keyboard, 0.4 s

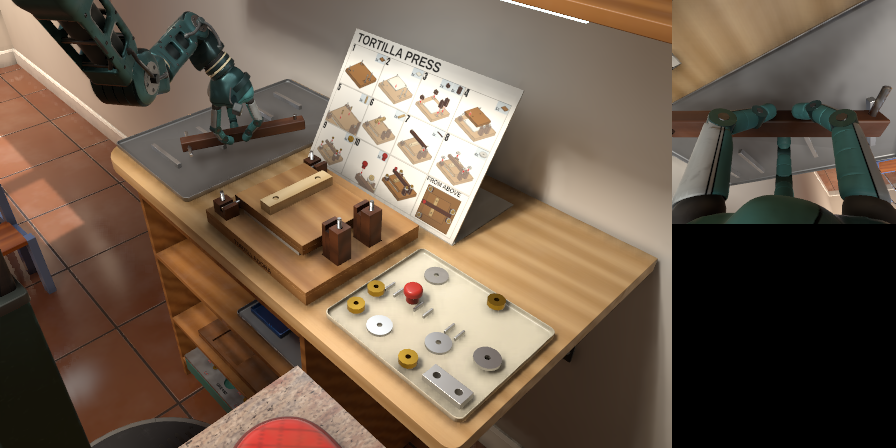R -228 657 1182, 0 100 10, -97 -2 22, 29, tips 0 -19 151, 17 10 151, -25 15 153. Base. Camera 723, -1 61 79, 100 1 0

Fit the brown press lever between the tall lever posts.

> a9 r11 w10 i3 e22 j1 x15 thumb 0 -1 1 index 1 1 0
